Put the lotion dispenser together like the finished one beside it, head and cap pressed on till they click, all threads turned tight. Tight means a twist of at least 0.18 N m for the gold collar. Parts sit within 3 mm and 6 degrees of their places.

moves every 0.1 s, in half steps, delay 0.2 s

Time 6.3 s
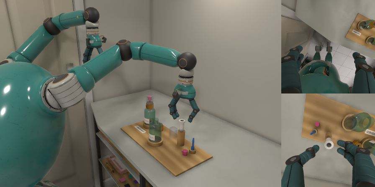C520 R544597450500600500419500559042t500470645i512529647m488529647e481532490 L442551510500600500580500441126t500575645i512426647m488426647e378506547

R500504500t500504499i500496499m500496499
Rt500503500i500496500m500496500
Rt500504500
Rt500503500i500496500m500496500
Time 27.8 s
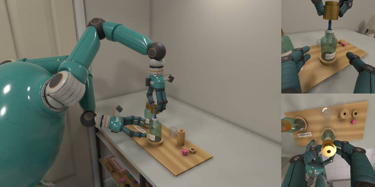C520 R516587454500600500550500413030t500476645i512523646m488524647e453508490 L501611454597523506506500400096t500557645i512444647m488444647e421548501

R500520500 L535508501t500493500i500506500m500506500
R498512500 L533506501t500506500
R500506500 L529506500t500504500i500502500m500502500
L522506501t500501500
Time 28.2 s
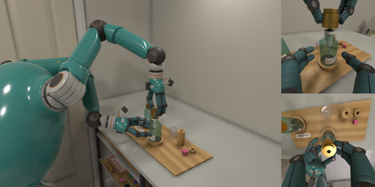C520 R516592454500600499550499413030t500476645i512523646m488524647e454511491 L507612454597523506507500400070t500544645i512456647m488456647e421551499

L516504501t500495500e500502490
R500500500 L510502500t500484499i500512499m500512499
Lt500497500i500501500m500501500
L502500500i500498500m500498500
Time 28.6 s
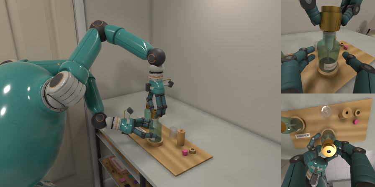C520 R516593454500600499549499413030t500476645i512523646m488524647e454511491 L512613454597523506506500400072t500547645i512458647m488458647e421553497

hold
Li500497500m500497500
hold
hold
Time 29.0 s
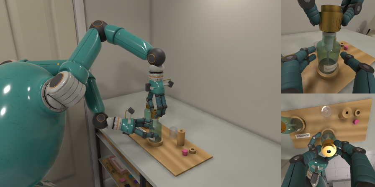C520 R516593454500600499549499413030t500476645i512523646m488524647e454511491 L513613454597523506506500400064t500541645i512460646m488460646e421554497

hold
R500502500
R500504500
R500504500
R500504500
R500504500
hold
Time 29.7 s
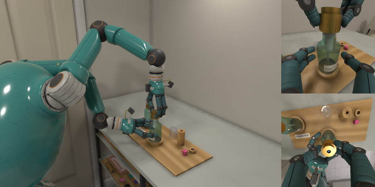C520 R516594454500600499549499413030t500476645i512523646m488524647e454511492 L513613454597523506506500400067t500543645i512458646m488458646e421554497

R500502500
hold
hold
hold
R500502500t500514495i500491498m500488496 Lt500492500i500508500m500508500
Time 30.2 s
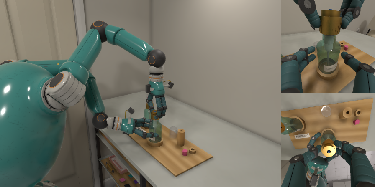C520 R516594454500600499549499413030t500476645i512523646m488524647e455511492 L513613454597523506506500400067t500543645i512458646m488458646e421554497

R500504500 Lt500488500i500512500m500512500
R500508500t500515495i500490497m500487496 Lt500488500i500512500m500512500
R500510500 Lt500497500i500502500m500502500
R500514500 Lt500490498i500506499m500506499
R500514500 Lt500481495i500512497m500513497
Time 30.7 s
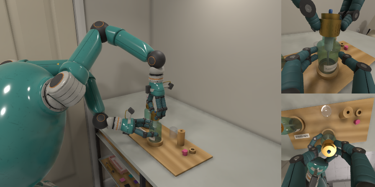C520 R516595454500600499549499413029t500477645i512523646m488524646e455512492 L513613454597523506506500400052t500535646i512466647m488466647e421554497

R500508500 Lt500478493i500515496m500516496
R500504500500504502500t500516494i500489497m500486496 Lt500477493i500518496m500519496
R500504500500528502500t500518493i500488496m500485495
R500504500500554500500t500520492i500486496m500483495
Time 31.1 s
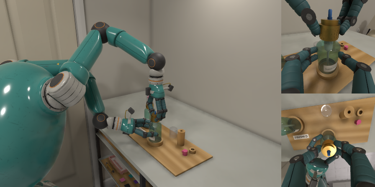C520 R516597454500600499549499413029t500477645i512522646m488524646e456513492 L513613454597523506506500400050t500533645i512467646m488466646e421554497

R500502500498580500500t500521492i500485496
R500502498498598500500m500482494
R502504498500606500500
R502504498500608500500e509532514
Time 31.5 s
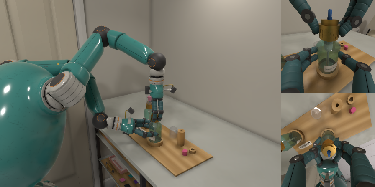C520 R516597454499600499515499401029t500477645i512522646m488524646e456517495 L513613454597523506506500400050t500533645i512467646m488466646e421554497

R500504498500608500500
R500504500500608500500
R500502500498608500500
R498504500498608500500e504530511
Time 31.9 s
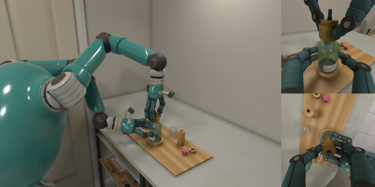C520 R516597454499600500432499427028t500477645i512522646m488524646e458524498 L513613454597523506506500400050t500533645i512467646m488466646e421554497

R498504500500608500500
R498504500500608500500
R498504500500610500500
R498504502500608500500e502528509
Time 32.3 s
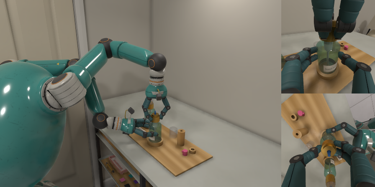C520 R516598453499600501400499498028t500477645i512522646m488524646e459531501 L513613454597523506506500400050t500533645i512467646m488466646e421553497

R498504502500608500500
R498504502500608500500
R500504502500608500500e501524506
R500504502500608502500
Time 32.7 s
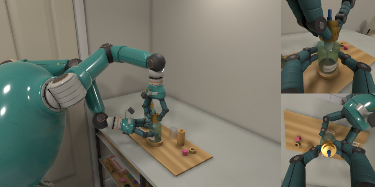C520 R516598453500600501429499570028t500477645i512522646m488523646e459537503 L513613454597523506506500400050t500533645i512467646m488466646e421553497

R499504504500610502500
R500504502498610500500e495508503
R500504502498608500500e492490500
R499504504500606500500
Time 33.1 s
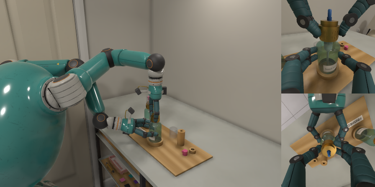C520 R515598453501600501502499600028t500477645i512522646m488523646e460543504 L513613454597523506506500400050t500533645i512467646m488466646e421554497

R499504504500608500500e494494501
R500504502498608500500e494496501
R502504502498608500500e500512502
R502504502500608500500e498496500
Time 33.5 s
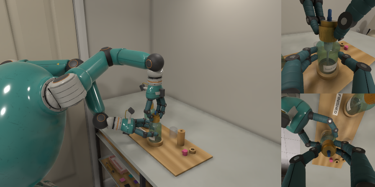C520 R515598454501600500566499575028t500477645i512522646m488523646e458541504 L513613454597523506506500400050t500533645i512467646m488466646e421554497

R502504502500608500500e498490498
R502504502500604502500
R502504502500588502500e504508501
R502504500498568500500
